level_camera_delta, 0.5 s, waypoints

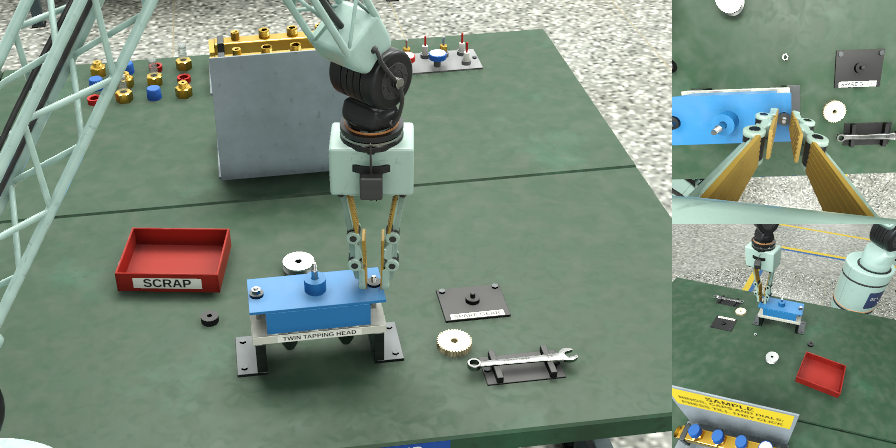R 29 988 1310, 0 100 0, 100 0 -6, 20. Base. Camera 1137, -2 57 82, 100 3 0

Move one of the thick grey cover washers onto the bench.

R501476502500500500480 B500500500
